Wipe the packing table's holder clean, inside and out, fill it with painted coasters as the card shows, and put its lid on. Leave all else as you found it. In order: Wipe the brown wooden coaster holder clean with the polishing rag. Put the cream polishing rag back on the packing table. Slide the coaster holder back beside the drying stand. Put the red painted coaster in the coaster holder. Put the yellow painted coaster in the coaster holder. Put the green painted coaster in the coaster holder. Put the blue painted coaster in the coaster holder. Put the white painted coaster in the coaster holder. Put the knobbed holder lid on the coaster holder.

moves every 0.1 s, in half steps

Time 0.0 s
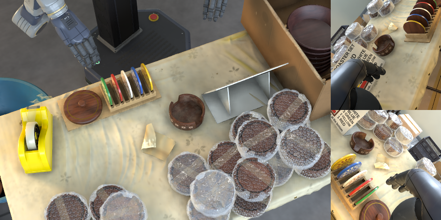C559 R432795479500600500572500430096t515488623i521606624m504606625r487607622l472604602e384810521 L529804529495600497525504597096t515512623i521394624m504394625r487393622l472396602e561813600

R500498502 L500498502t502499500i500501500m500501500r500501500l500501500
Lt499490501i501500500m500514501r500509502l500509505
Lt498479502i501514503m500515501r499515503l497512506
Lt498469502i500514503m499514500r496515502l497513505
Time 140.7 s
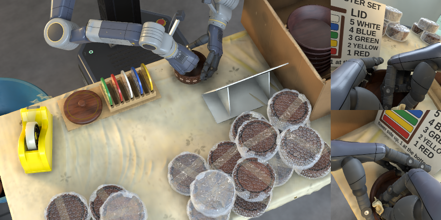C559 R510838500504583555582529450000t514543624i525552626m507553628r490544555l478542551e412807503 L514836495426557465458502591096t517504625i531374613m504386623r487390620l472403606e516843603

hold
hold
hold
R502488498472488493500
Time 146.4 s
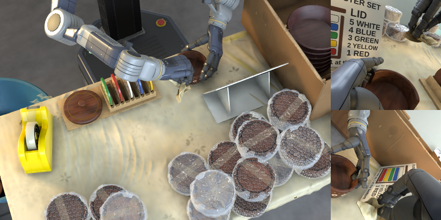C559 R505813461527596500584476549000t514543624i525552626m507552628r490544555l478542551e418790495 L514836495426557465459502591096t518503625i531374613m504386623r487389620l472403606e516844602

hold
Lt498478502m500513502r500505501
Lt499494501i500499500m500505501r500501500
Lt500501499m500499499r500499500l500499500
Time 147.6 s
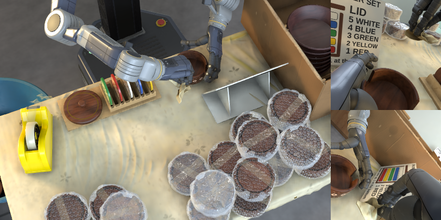C559 R505813461527596499584477550000t514543624i525552626m507552628r490544555l478542551e418790495 L513837495426558467459500591096t517534609i522368606m504371609r488372607l470378587e517843602

R478510456482500498500e494490497 L492498497513504467500t497494504i498515511m500504504r500505504
R463518426472500497500e490486497 L488498495519508448500i499506505m500505504r500505504l501505505
R458522416468500497500e492488497 L489498493521508442500i500504503m500505504r500504503
R457524418466500497500e494492495 L489498493522508440500
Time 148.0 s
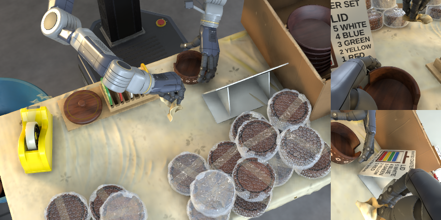C559 R498817444529594480583485553000t514543624i525552626m507553628r490544555l478542551e415788495 L512838494452585480464502593096t515528614i521379615m504378616r488379613l472385594e520841594

R459522418466500497500 L487498493522508440500
R459522418466500499500 L487500493522508440500t500499501
R459524420468500499500 L487502493522508440500t500501500i500501501m500501501
R464532436472500497500 L490500495519506450500t500496502i500503502m500502501
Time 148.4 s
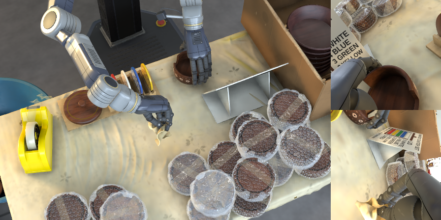C559 R489823425531586459583497556000t514543624i525552626m507553628r490544555l478542551e416787495 L511839493493600497471501596096t515527615i521381616m504381618r488380613l472385594e522836582

R471548469482500498500 L496498498511504473500t500499501i499500500m500501500
R478558500492500499500 Li500499499m500500499
R482552518496500500500 L500500502
R483544529e465536513 Lm500499500
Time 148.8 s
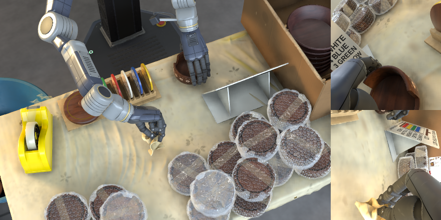C559 R484834425531583453583500556000t514543624i525552626m507553628r490544555l478542551e412794497 L511839492500600500472500596096t515525616i521381616m504381617r488380613l472385594e522834578

R481538532
R483530529
R492514517
hold
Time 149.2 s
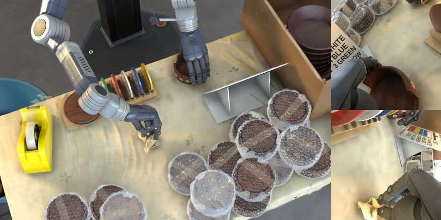C559 R481840429532583453583500556000t514543624i525552626m507553628r490544555l478542551e405800500 L511839492500600500472500596096t515526616i521381616m504380617r488380613l472385594e522834578

hold
hold
hold
hold
